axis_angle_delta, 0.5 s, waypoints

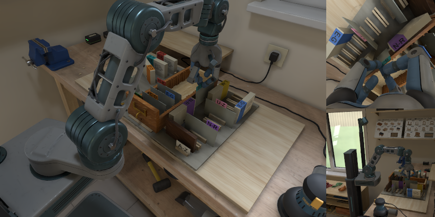R 543 -235 146, 3 -1 -100, 15 99 -1, 0, tips 0 -8 157, 21 0 124, 0 8 157, -21 0 124. Base. Camera -105 -494 604, 63 42 -65, 57 -82 2

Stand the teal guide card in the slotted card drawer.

position: -0.3 1.7 7.4; rotation: 0.02 -0.51 -0.86 13.9; thumb: 0.0 0.5 -0.3; index: 0.0 0.0 0.1; middle: 0.0 -0.8 -0.5; ring: 0.0 0.0 0.1
base: 0.0 0.0 0.0
